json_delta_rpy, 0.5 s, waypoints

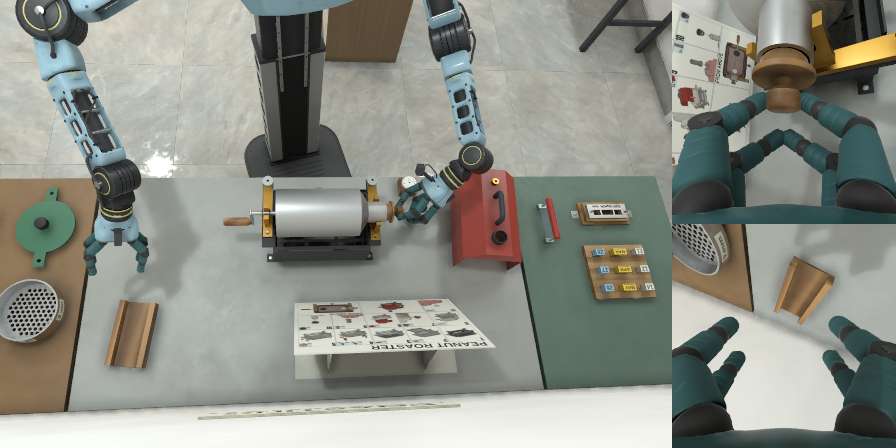R 502 -563 1022, 48 -36 -80, 10 93 -36, 79, tips 18 -48 131, 19 47 131, -19 47 131, -19 -47 131. L 557 124 976, 20 -74 -64, -84 21 -51, 21, tips 19 18 130, 19 -19 131, -19 -5 126, -19 5 126. Base. Camera 881 -247 2026, -31 17 -93, 30 95 8

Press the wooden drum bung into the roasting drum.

{"right": {"position": {"x": 0.1, "y": 0.1, "z": 0.0}, "thumb": {"thumb_x": 0.0, "thumb_y": 0.5, "thumb_z": -0.5}, "index": {"index_x": 0.0, "index_y": 0.5, "index_z": 0.1}, "middle": {"middle_x": 0.0, "middle_y": 0.8, "middle_z": -0.5}, "ring": {"ring_x": 0.0, "ring_y": -0.3, "ring_z": -0.1}}, "left": {"position": {"x": -3.8, "y": -12.3, "z": -0.2}, "grip": 0.06, "thumb": {"thumb_x": 0.1, "thumb_y": -26.7, "thumb_z": -12.4}, "index": {"index_x": 0.0, "index_y": 42.3, "index_z": -28.6}, "middle": {"middle_x": 0.0, "middle_y": 22.6, "middle_z": -16.3}, "ring": {"ring_x": 0.0, "ring_y": -22.7, "ring_z": -16.4}}, "base": {"forward": 0.0, "left": -0.2, "turn_left": 0.0}}
